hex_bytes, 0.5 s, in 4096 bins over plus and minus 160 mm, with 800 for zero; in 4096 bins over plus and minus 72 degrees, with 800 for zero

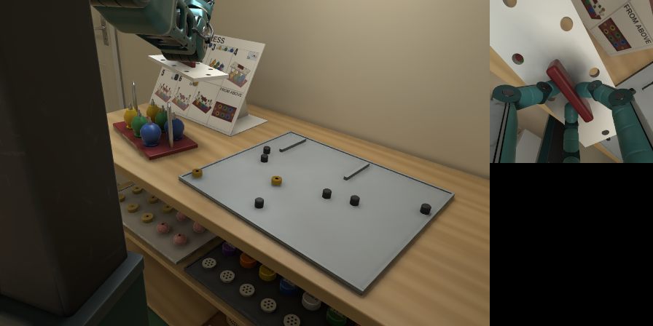R -158 220 1047, -1 100 3, 90 2 -43, 22, tips 0 -23 150, 13 7 152, -17 10 150. Base. Camera 468, 2 47 88, 100 -3 0

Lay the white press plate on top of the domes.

57D4519DF7E77D87BBF2F800800800800800800800800800800800800
